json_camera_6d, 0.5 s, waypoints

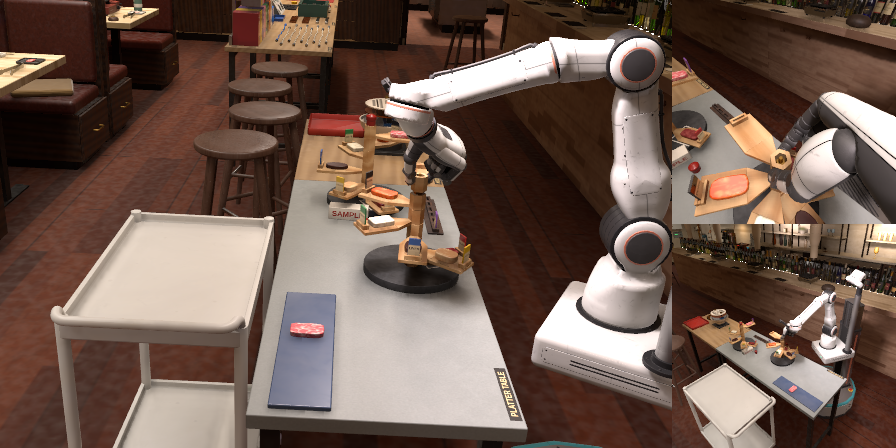R 194 -107 1686, -25 61 75, 91 -11 39, 13, tips 21 42 176, 22 89 178, 9 63 89, -14 60 80, -31 59 72. Base. Camera 789, 5 -92 -39
{"arm": {"position": [0.194, -0.107, 1.686], "rotation": [-0.320, -0.785, 0.530, 0.915, -0.109, 0.389], "gripper": 0.013, "thumb": [0.021, 0.042, 0.176], "index": [0.022, 0.089, 0.178], "middle": [0.009, 0.063, 0.089], "ring": [-0.014, 0.060, 0.080], "little": [-0.031, 0.059, 0.072]}, "base": [0.000, 0.000, 0.000]}

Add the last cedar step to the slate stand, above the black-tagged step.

{"arm": {"position": [0.194, -0.101, 1.687], "rotation": [-0.321, -0.783, 0.532, 0.914, -0.109, 0.391], "gripper": 0.000, "thumb": [0.023, 0.068, 0.168], "index": [0.026, 0.063, 0.169], "middle": [0.009, 0.063, 0.089], "ring": [-0.015, 0.060, 0.080], "little": [-0.030, 0.059, 0.072]}, "base": [0.000, 0.000, 0.000]}
